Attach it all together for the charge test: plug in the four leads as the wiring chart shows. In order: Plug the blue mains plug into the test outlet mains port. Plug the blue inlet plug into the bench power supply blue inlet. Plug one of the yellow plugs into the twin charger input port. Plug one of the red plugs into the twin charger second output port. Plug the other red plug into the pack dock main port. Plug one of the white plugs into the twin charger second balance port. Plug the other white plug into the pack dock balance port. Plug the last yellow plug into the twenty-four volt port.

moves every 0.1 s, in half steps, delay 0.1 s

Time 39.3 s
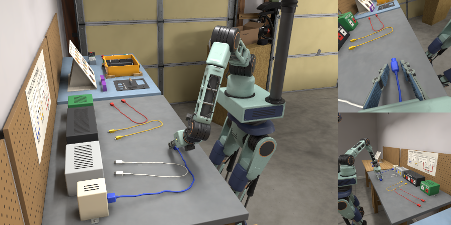C524 R509674558473563573594500535040e552556546

R500500498500502500460
hold
R500500500500500500500
hold
R500500500
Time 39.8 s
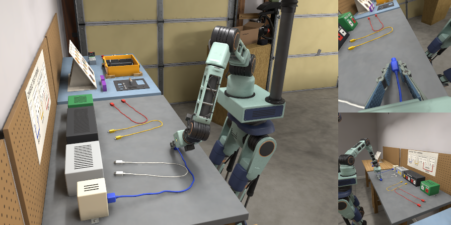C524 R509674558473563573594500534024e552556546

hold
hold
hold
R495468495500490500500
R487434486500480500500
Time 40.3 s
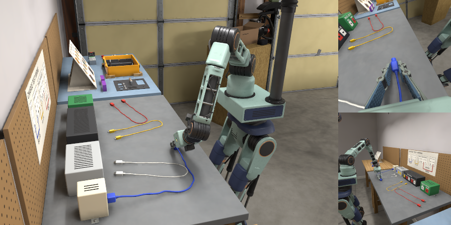C524 R508672557471563572593500537023e553554547

R473416466500464500500
R458420448500452500500
R445434430500448500500
R437450422502446500500
R431468414502446500500
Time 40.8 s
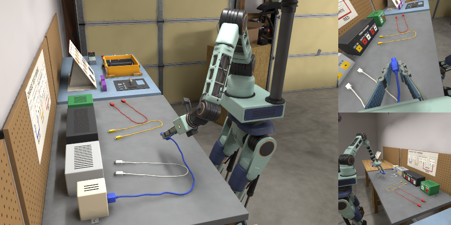C524 R496653542444563554569499572023e560540554

R430480412500446502500
R428492410498444501500
R428502410498444500500
R428512411498444500500
R425522413498444500500
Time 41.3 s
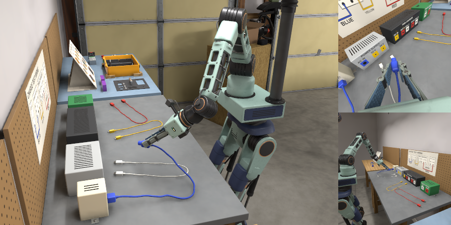C524 R477651517425563520525499597023e558541554

R426534417498444500500
R430542425498446500500
R442544442498454500500
R458544462496464499500
R472538479498476500500
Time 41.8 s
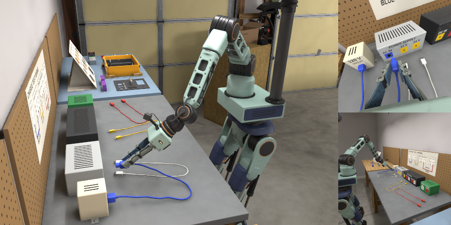C524 R460661499424563485481499598023e551549551

R482532489498484500500
R487524495
R492516500
R498508500
hold
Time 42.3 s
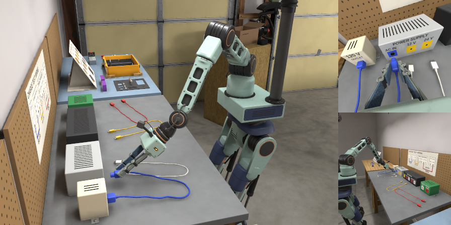C524 R457666497425563480474500597023e548553550

hold
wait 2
R488500497502498500500
R481500495503498503500
R481500495
R485500494
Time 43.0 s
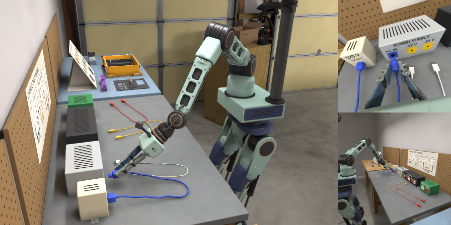C524 R454666497425563480473498596023e547555549

R486500497500500502500
R488500497
R488498497
R488500497
R488502497
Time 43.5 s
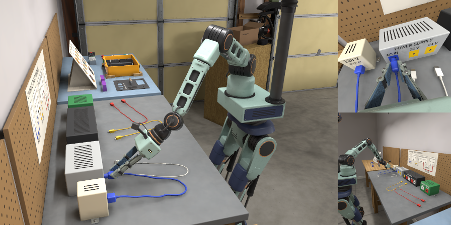C524 R451666496424562480473498596023e545557549

R489500495
R491500496
hold
hold
hold
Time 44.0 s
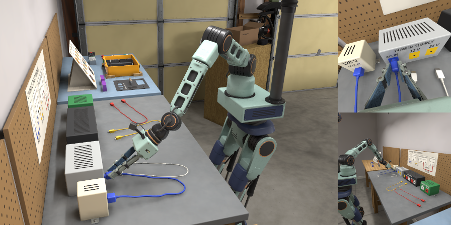C524 R449666496424562480473498596023e545557549

R489500495
R483500494
R479500493
R475500492
R475500492
hold
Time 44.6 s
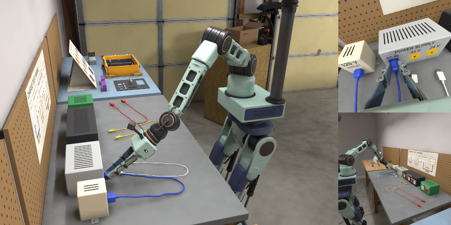C524 R447666495424563481474498596023e544559549

hold
R489500495
R495500497
R499500498
R504500501
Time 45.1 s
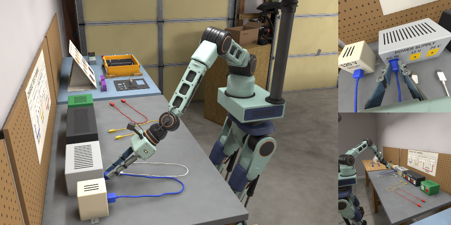C524 R448666495424562480474498596023e544558549

hold
hold
hold
R504500499500500500521
hold
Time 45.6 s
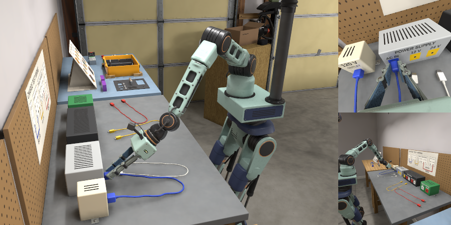C524 R448666495424562480473498596024e544558549

hold
R500498500
hold
hold
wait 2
R508476502
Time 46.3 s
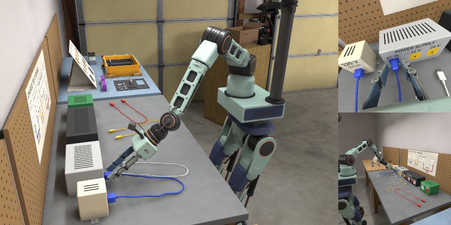C524 R448666495424562480473498596044e545558549

R515452508500500500485
R517448531500498500500
R514462557
R506474582500496500500
R502482599500494502500
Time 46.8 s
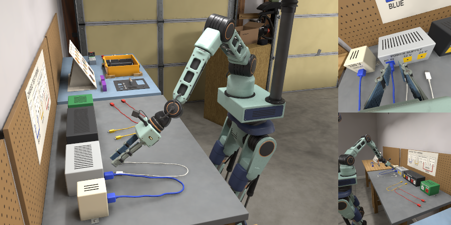C524 R452655506424561478471498596029e547544558

R497488609500494502500
R495492608500494500500
R494496606498494500500
R492498603498494501500
R493500585
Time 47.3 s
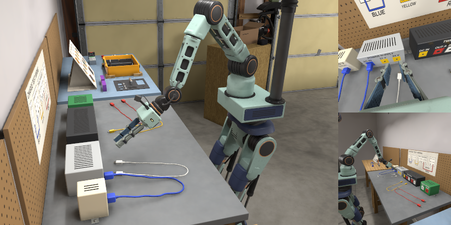C524 R450653536424560473466499594029e537534580

R494502564500496500500
R494502554500496500500e468494568
R494502556500496500500e454500600
R492502556e448510625
R493502554498496501500e450522640
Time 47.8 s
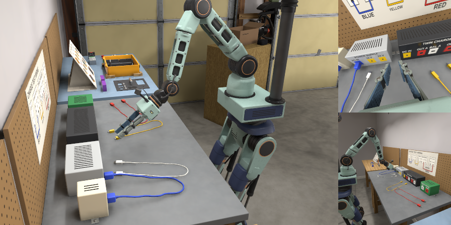C524 R448654552425559471463499593029e527534603

R493502554498494501500e458532648
R492500556e467542655
R491502562498496501500e478558668
R489502569498494501500e493574674
R489504578498494501500e511586674
